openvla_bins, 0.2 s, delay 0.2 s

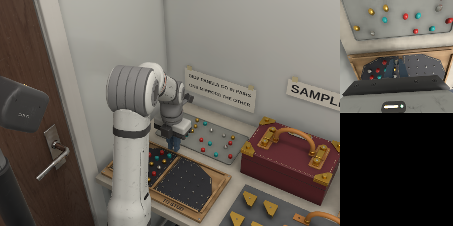R 13 108 1388, 5 76 65, 84 32 -44, 12. Camera 1849, -5 -76 -65

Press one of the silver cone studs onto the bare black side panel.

127 142 112 128 128 128 0
